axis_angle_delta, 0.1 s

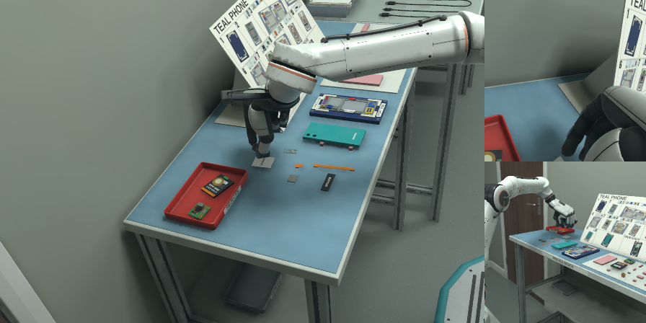R 723 223 48, 15 11 -98, 60 -80 0, 2, tips 24 49 155, 26 83 157, 9 62 105, -14 57 94, -30 55 85. Base. Camera 300 976 710, 41 -66 -63, -90 -41 -15

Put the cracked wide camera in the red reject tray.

position: -2.8 -4.5 -0.1; rotation: -0.12 0.09 -0.99 9.1; gripper: 0.2; thumb: 0.0 0.1 0.0; index: 0.0 0.0 0.0; middle: -0.1 0.0 0.0; ring: 0.1 0.0 0.0; little: 0.1 0.0 0.0
base: 0.0 0.0 0.0
